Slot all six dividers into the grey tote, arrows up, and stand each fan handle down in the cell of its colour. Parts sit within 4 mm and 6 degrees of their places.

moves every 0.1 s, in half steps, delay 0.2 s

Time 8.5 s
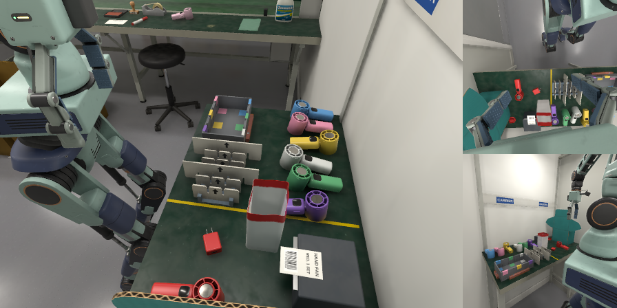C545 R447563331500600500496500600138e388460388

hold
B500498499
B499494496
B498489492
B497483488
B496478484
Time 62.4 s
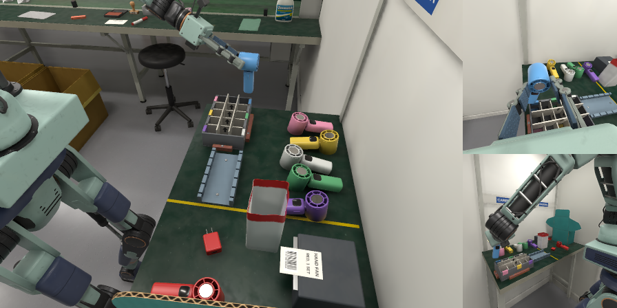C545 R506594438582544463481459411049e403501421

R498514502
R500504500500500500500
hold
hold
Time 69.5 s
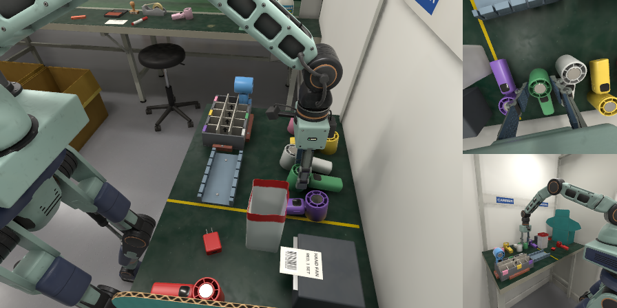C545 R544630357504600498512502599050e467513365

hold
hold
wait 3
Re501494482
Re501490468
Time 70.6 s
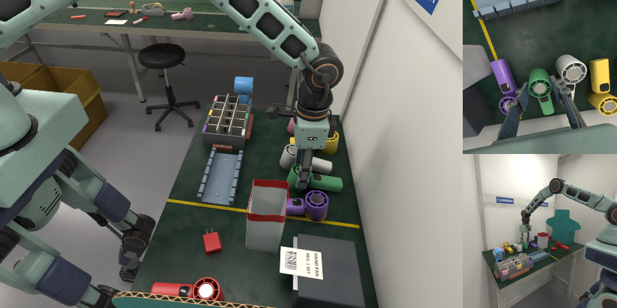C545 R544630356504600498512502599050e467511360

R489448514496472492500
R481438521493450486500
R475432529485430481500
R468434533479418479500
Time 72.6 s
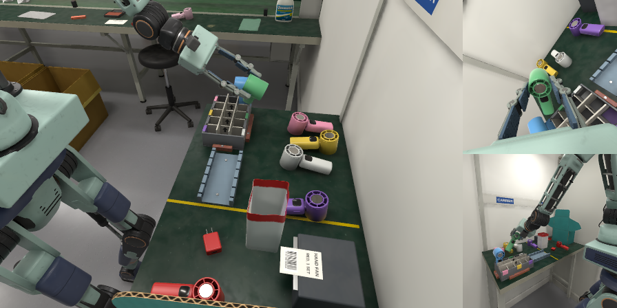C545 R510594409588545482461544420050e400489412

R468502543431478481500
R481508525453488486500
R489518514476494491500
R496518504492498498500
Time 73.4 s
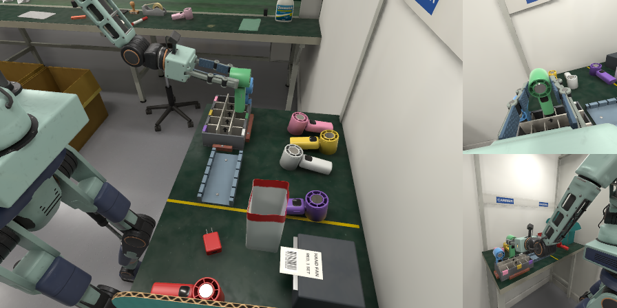C545 R503597418596520481481499402050e389507426

hold
R500508500500500498500
R502518500
R502524500498502498500
R500526500
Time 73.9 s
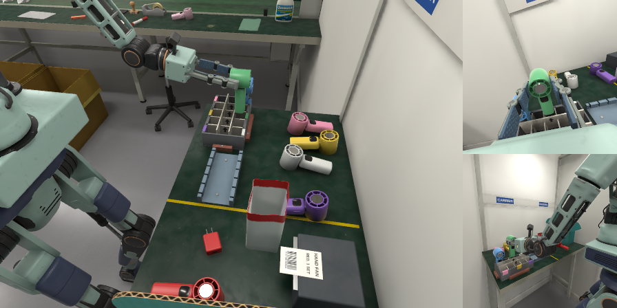C545 R503598418596520481481499402050e389508426

R498534500500500500500
R500542500
R500548500
R500548500
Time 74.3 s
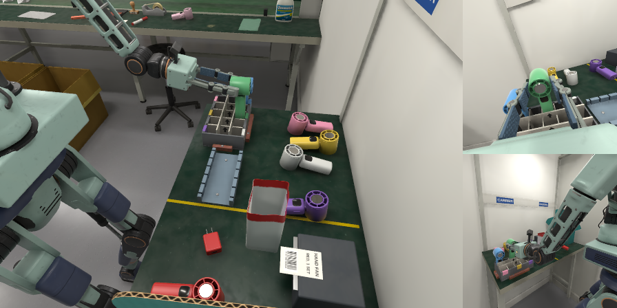C545 R503606418596519481481499402050e390516430

R498538500
R500522500
R500510500
R500502500500500500512
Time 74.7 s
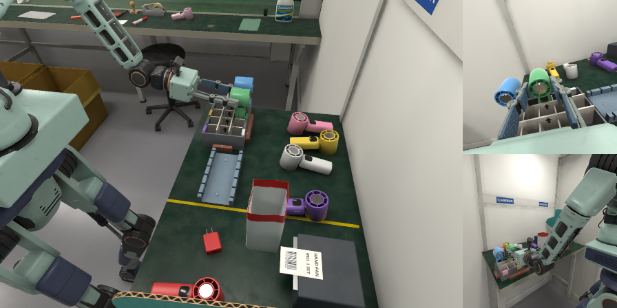C545 R503614418596519481481499402050e392523432

R500500500
hold
hold
hold
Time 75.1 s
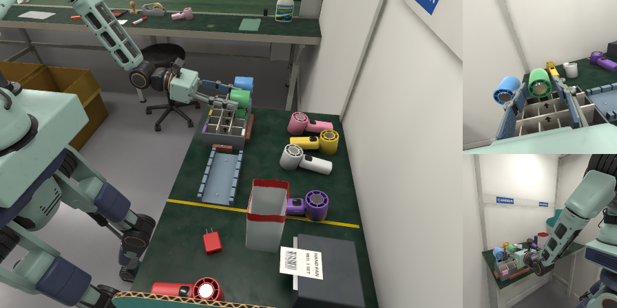C545 R503614418596519481481499402062e392524433

hold
hold
R496486500e488488497
R490472500504500500500
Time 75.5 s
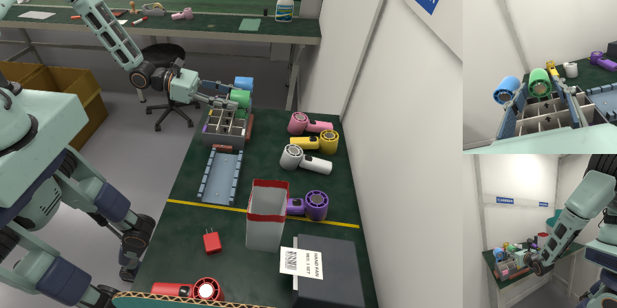C545 R503614418596519481481499402062e392524433

R492462498520504503500
R500462492540510504500
R517478479562518507500
R527494471580524510500
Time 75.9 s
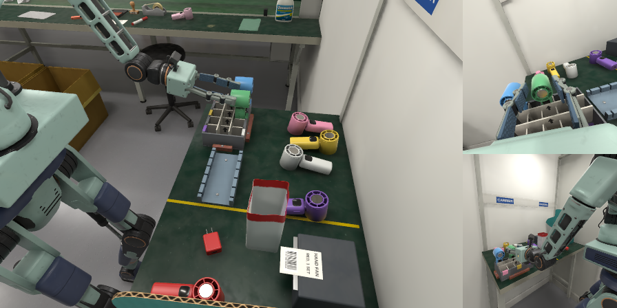C545 R502608418596522481479509403062e390518431

R536500466587530514500
R540500462587536516500e563430447
R542502460585542518500e567434439
R544504456583548522500e573436429
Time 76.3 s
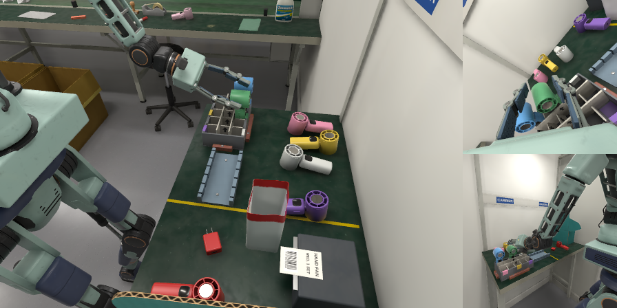C545 R509607410588543481456562436062e402500420

R548504452581552524500e574444423
R548506452575556526500e572454423
R544506454565558525500e576464417
R542506458557556523500e580470408
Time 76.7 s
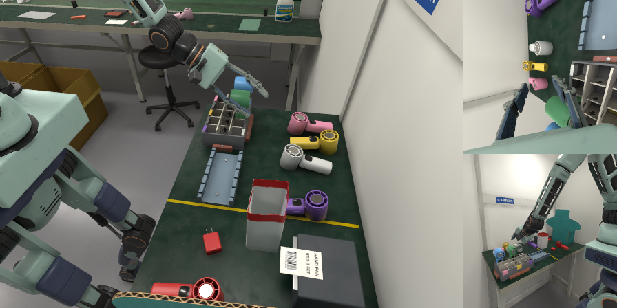C545 R518608400572567483432573501062e418488405

R540508460551554520500e585478396
R536508462545554520500e585488388
R534508460541556522500
R536510456543568522500
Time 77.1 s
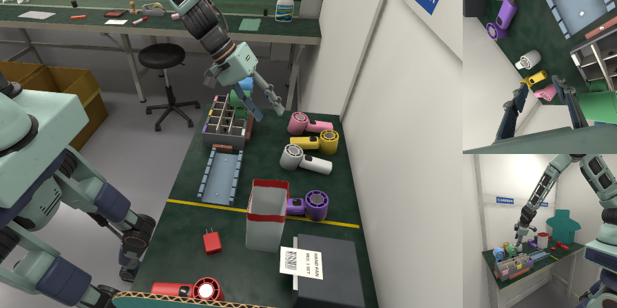C545 R527610392554583486435552555062e435484384

R538516456543576524500
R536518456541582524500
R534516458535586522500
R530516463529582519500
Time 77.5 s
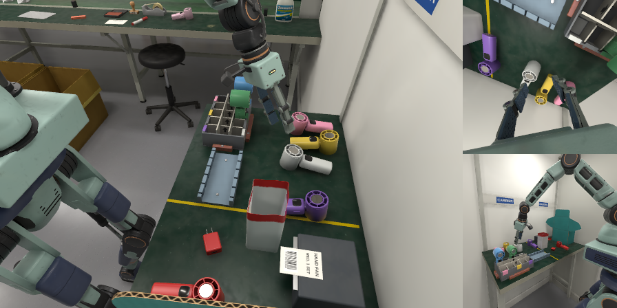C545 R535613383532594490472520594062e450489365

R527520469523576517500
R519524477513554513500
R511526488506526504500
R504518496502508500500
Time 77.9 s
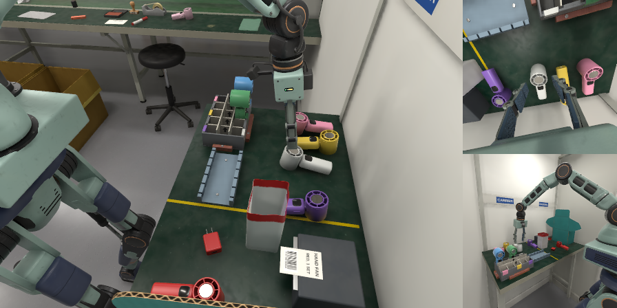C545 R541617376515599494523503597062e459499360

hold
hold
hold
R502512500
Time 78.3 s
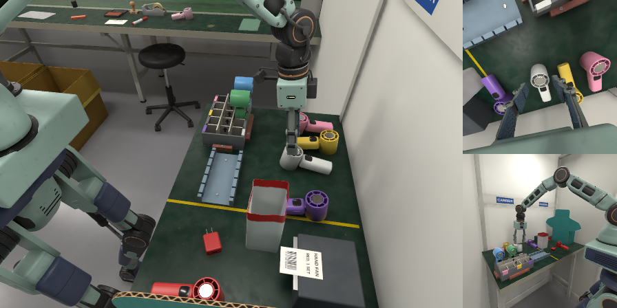C545 R541619376514599494527502596062e461500360

R502526498
R504540498
R506542498
R504540498
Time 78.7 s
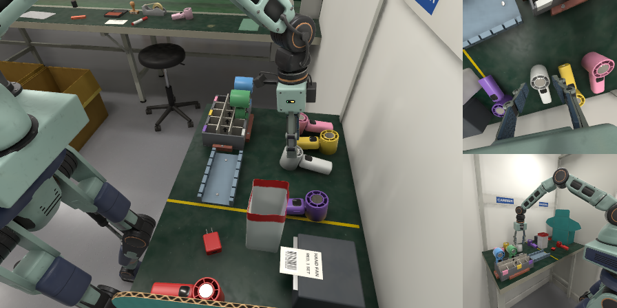C545 R542624376514599494527502596062e462503360

R504530498500500500478
hold
R502502500
hold
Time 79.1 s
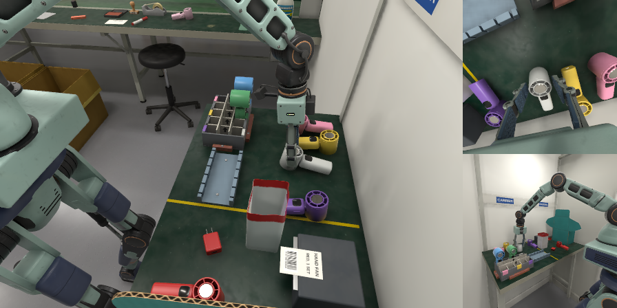C545 R542630375514599494527502596054e465507361

hold
hold
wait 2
R500484500500498500500
R496466500498494500500
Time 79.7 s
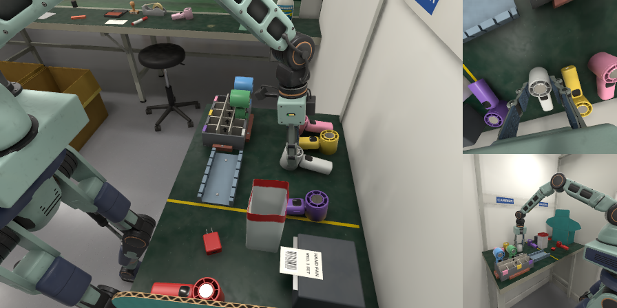C545 R542630375514599494527502596050e465507361

R486448499494476496500
R474436501488452489500
R464430502483430487500
R458430502477420485500
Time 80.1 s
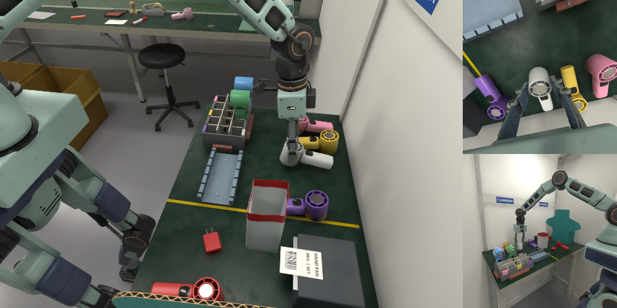C545 R541622375517598493514504599050e459498360

R456430502471416485500
R454430504465416484500
R456434504461420484500
R456436506457422482500
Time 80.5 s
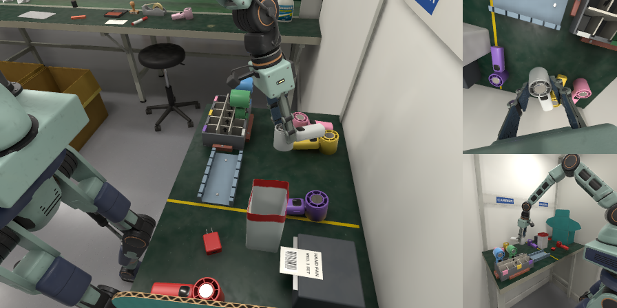C545 R531607376534594491457524587050e443481360

R455438510451422480500
R457442514447426478500
R461452518443432477500
R463462522441438477500
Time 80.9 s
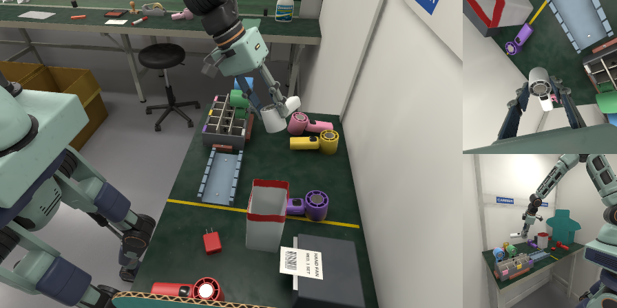C545 R523595377551585487426551544050e429472364

R465472528435438477500
R464482534431440477500
R464496540427444477500
R462506542421446478500
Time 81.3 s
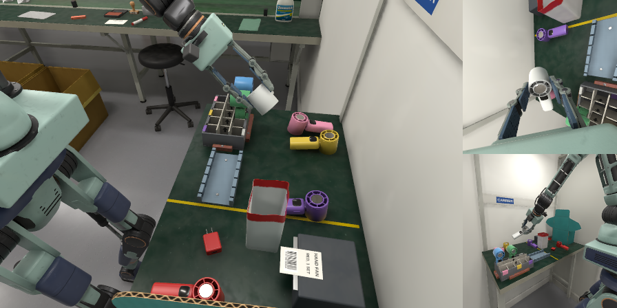C545 R514586382571568483430568478050e416468371

R462518544419452482500
R462526542419460484500
R466530540423466486500
R468532537430474489500
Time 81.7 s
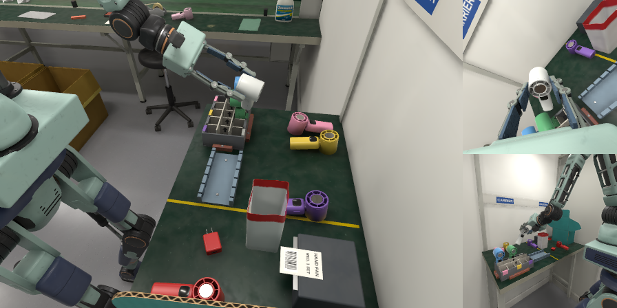C545 R505588391588544482463539416050e417476389

R479532525452482492500
R491530512478492497500
R498520502
hold
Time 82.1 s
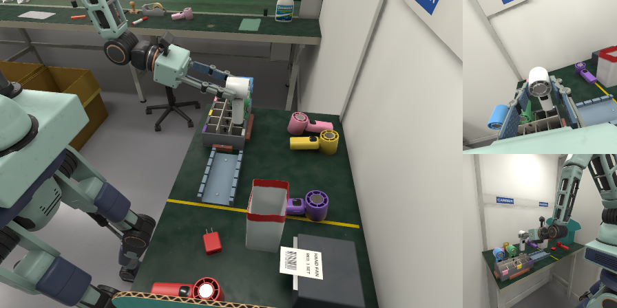C545 R500593398594530482481502402050e417486402

hold
R500500498500500500500
hold
R498506500
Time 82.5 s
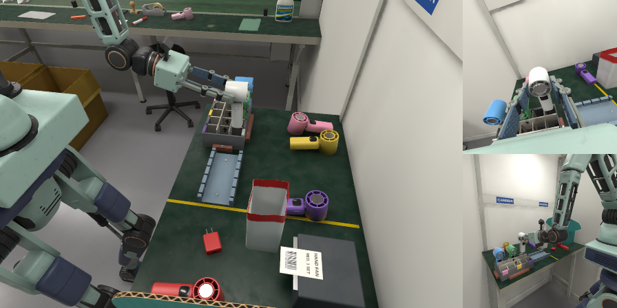C545 R499596398594530482481499402050e418488405

R496512500
R496520500
R498522500
R500524500
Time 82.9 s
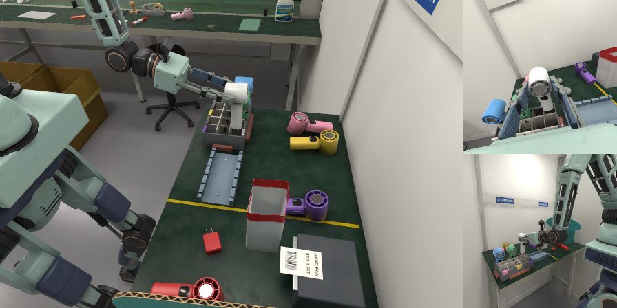C545 R499598398594529482481499402050e419490406

R500526500
R500534500
R500540500
R500544500
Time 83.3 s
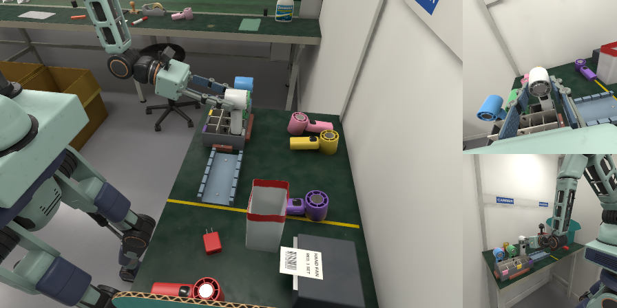C545 R499603398594529482481499402050e421496410

R500542500
R500532500
R500522500
hold
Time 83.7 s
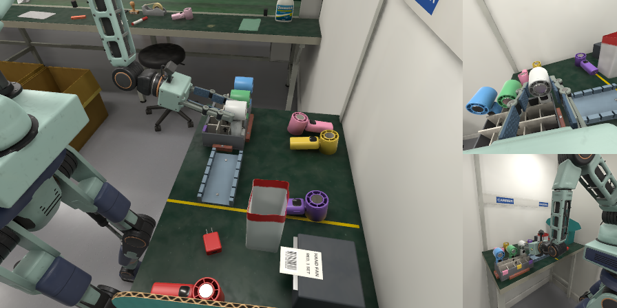C545 R499612398594529482481499402050e424503414

R500502500500500500512
R500500500
hold
hold
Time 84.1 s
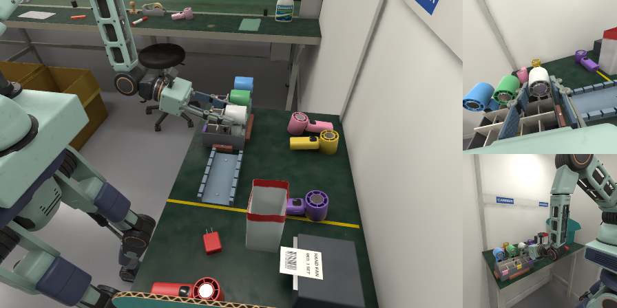C545 R499614398594529482481499402054e424506415

hold
hold
hold
R496486500
R494470500504500502500
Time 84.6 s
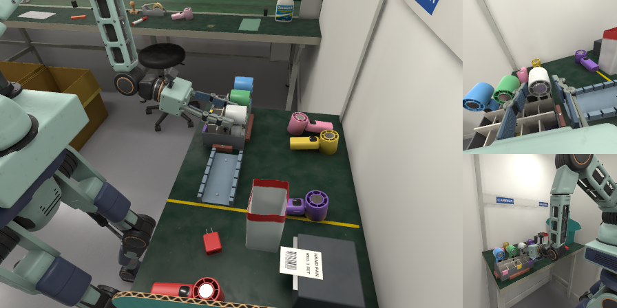C545 R499614398594529482481499402062e424506415

R498450500518504503500
R510440498534512506500
R526440497556522511500
R542444496573530513500
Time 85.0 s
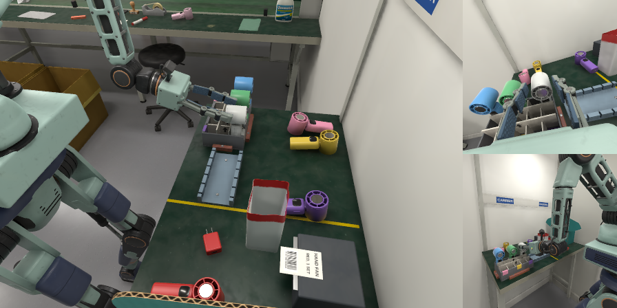C545 R498607398593532482479507403062e423494407

R552450498581536516500
R554458505581540520500
R558464511579546524500
R561472515575550528500
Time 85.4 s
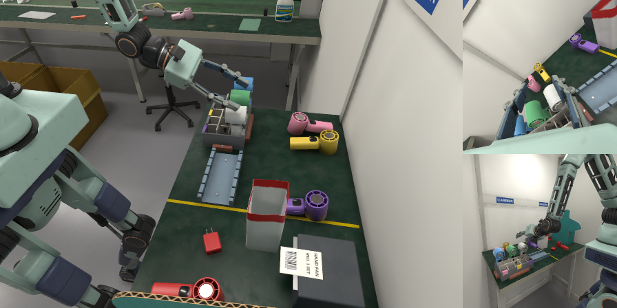C545 R506597398586548483459547422062e423480390

R563486521571554529500
R563498525567558527500
R563514527563564527500
R561528527559566529500
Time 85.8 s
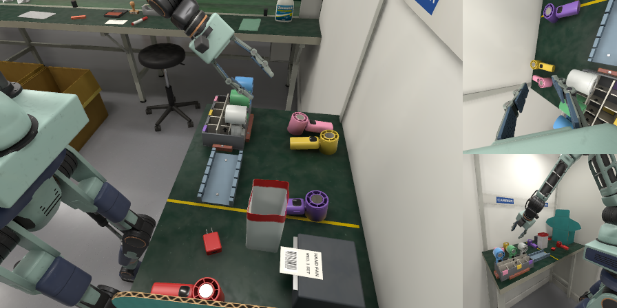C545 R521591402567573488426565487062e427474375

R559538525555570527500
R557544523551574524500
R551550522545576522500
R549552518541578522500
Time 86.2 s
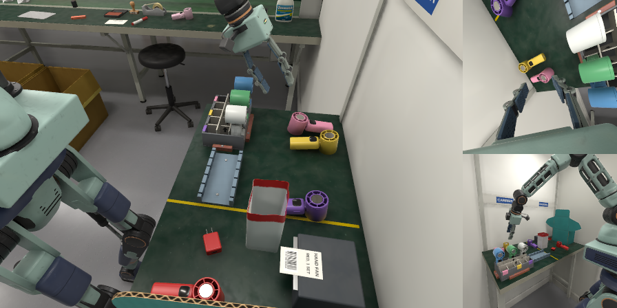C545 R534597407546589493425543551062e444485371

R545552514537580520500
R546552510533580518500
R542552508525574515500
R538552508521566513500
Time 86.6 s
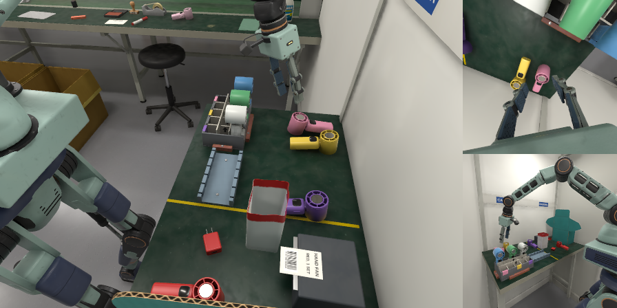C545 R545608411528596498466512593062e458502373

R526542505514542507500
R514530501506518502500
R506514502
R502506500500500498500
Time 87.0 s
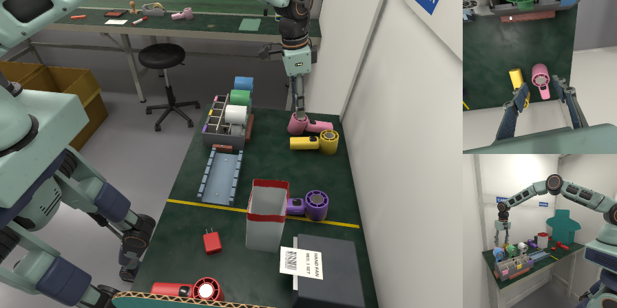C545 R551618412519598501506498600062e465516375

hold
hold
hold
hold
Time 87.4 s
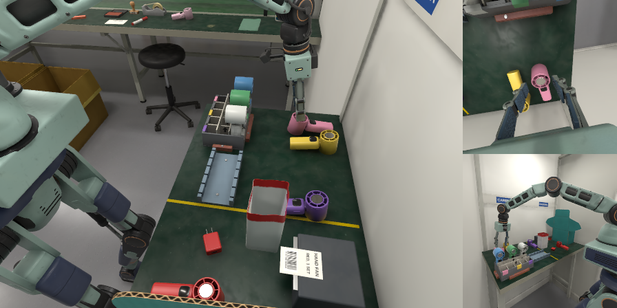C545 R552620412520598501507498600062e465516375

R502512502
R504524504
R506538502
R508544500
R508540500
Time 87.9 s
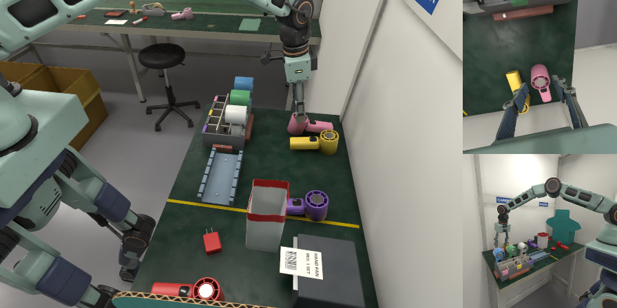C545 R552623412520598501506498600062e466520376

R506530500500500500478
R504514500
R502500500
hold
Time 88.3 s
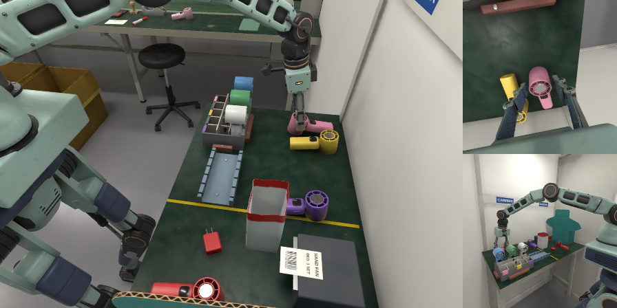C545 R554631412520598501506498600059e467525377

hold
hold
hold
hold
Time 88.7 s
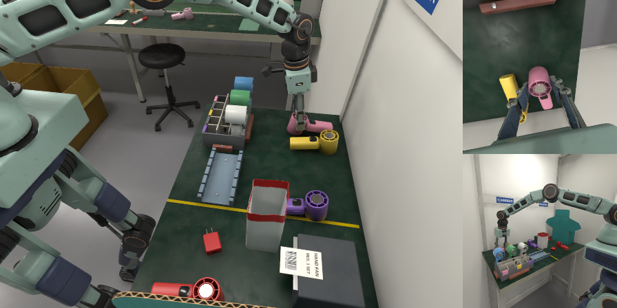C545 R554631412520598501506498600050e467525377

R500486500
R498468502500496500500
R486448507494478494500
R471436515489460487500
R455424526479440483500e454404502
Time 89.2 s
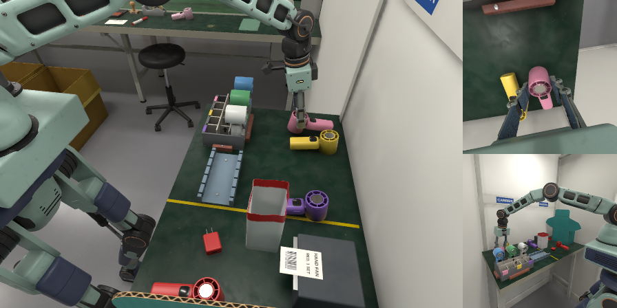C545 R553626413520598501503498600050e466519376

R445418529471426481500
R436418537465418480500
R434422541461420480500
R432428547459422482500
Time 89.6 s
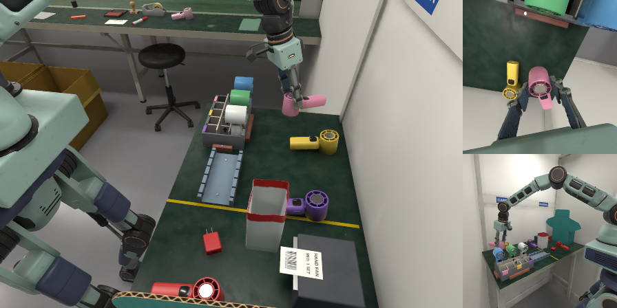C545 R545612417532595498465514593050e457503377

R432436549457426484500
R429440557455428486500
R427448561455432486500
R425458561451434486500
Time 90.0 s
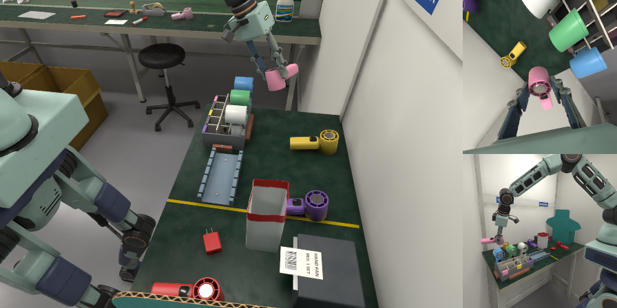C545 R529595429549587494422547541050e438485383

R421466558445432483500
R424480548441436481500
R428494539437438479500
R433506525433442479500
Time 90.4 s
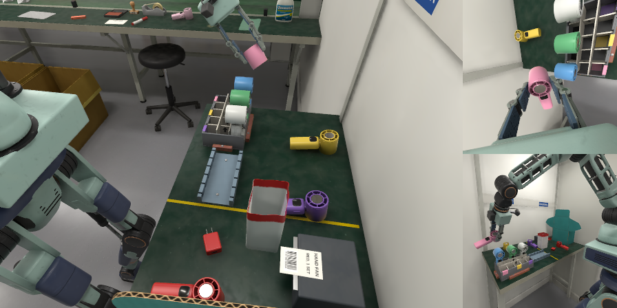C545 R514587440560579491420559486050e428481388

R435512513427444477500
R440518499423448472500
R445526487421454472500
R457530480429466475500
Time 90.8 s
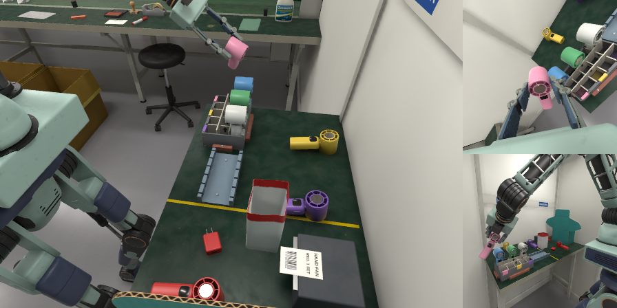C545 R498587446579559486455542421050e416484400

R465532478439476477500
R481530485463488486500
R492526494484496495500
R500516496
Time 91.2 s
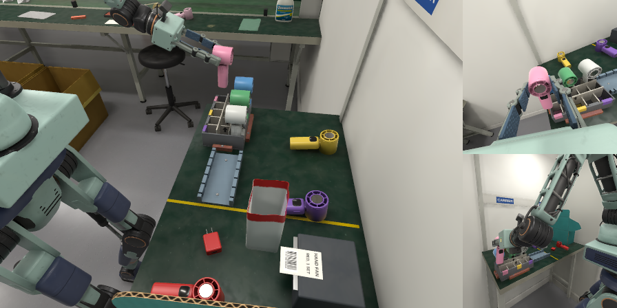C545 R489593442592536483481502402050e412493412

hold
hold
hold
R498508500
